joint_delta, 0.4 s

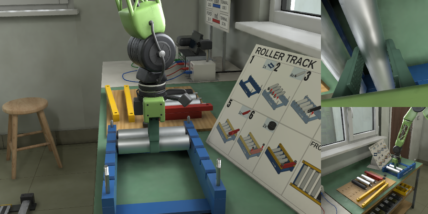R joints 6 49 116 -1 15 21, 771 -77 42, 0 0 -100, -44 -90 0, 37. Torso joints 699. Base. Camera 351 -797 434, 49 81 -32, 85 -53 -2

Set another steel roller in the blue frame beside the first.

R502500501517497482511 B500500500
